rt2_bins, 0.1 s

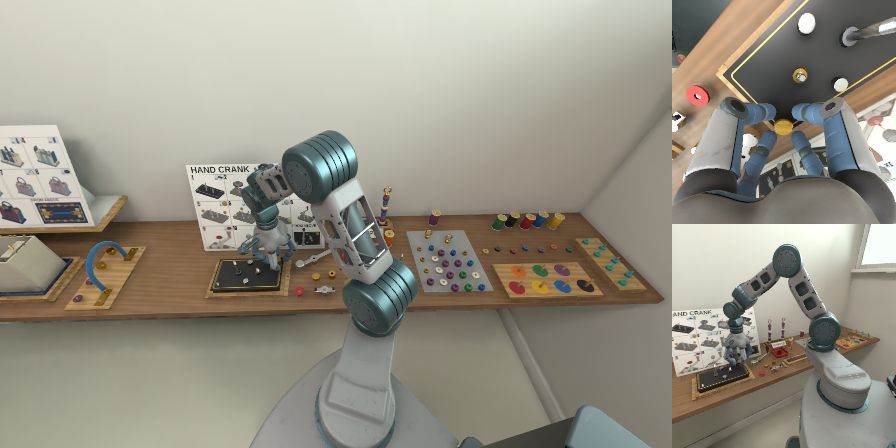R 519 -118 53, 0 0 -100, 83 -56 0, 37, tips 0 -28 158, 28 0 158, 0 28 157, -28 0 157. Base. Head -43 45. Camera 0 108 742, 52 -48 -71, -68 -73 0

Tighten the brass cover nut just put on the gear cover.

0 128 128 128 128 128 169 196 128 128 128 128 128 128 128 128 128 128 128 128 128 128 128 128 128
